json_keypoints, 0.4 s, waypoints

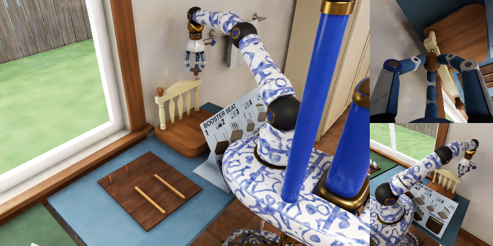R 634 -228 301, 0 -1 -100, -52 86 0, 25, tips 0 -19 146, 18 11 146, -18 10 146. Base. Camera -248 779 867, 58 -60 -55, -73 -68 -3
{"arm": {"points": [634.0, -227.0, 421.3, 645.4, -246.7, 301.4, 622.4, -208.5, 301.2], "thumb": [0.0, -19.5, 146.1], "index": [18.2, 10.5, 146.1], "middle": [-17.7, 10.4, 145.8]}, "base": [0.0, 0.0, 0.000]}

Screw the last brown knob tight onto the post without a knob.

{"arm": {"points": [632.0, -227.9, 412.4, 639.9, -241.7, 292.5, 624.6, -216.0, 292.3], "thumb": [0.0, -11.6, 142.8], "index": [8.0, 5.0, 141.6], "middle": [-7.0, 4.8, 141.5]}, "base": [-0.1, 0.1, 0.000]}
